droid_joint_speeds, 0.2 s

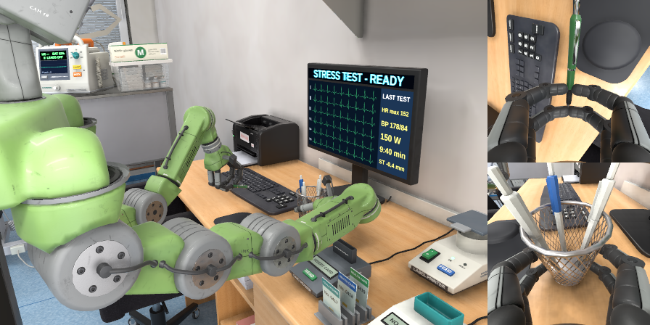R joints -16 65 -2 31 85 -88 38, 703 193 46, 8 88 -47, 100 -8 0, 72, tips 18 -45 147, 18 43 146, -18 41 147, -18 -43 147. L joints 29 0 81 54 68 -149 52, 540 415 93, 37 7 -93, -89 -26 -38, 4, tips 18 11 131, 18 -9 131, -18 -6 130, -18 6 130. Torso joints 502. Camera 87 -686 544, 40 87 -30, 90 -43 -5

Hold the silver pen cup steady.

[0.00, -0.02, 0.03, 0.03, 0.00, -0.02, 0.04, 0.55, 0.000, 0.000, 0.000, 0.000, 0.000, 0.000, 0.000, 0.000, 0.000, 0.000, 0.000, 0.000, 0.08, 0.37, -0.32, -0.24, -0.82, 0.08, -0.88, 1.00, 0.000, 0.000, 0.000, 0.000, 0.000, 0.000, 0.000, 0.000, 0.000, 0.000, 0.000, 0.000, -0.010]
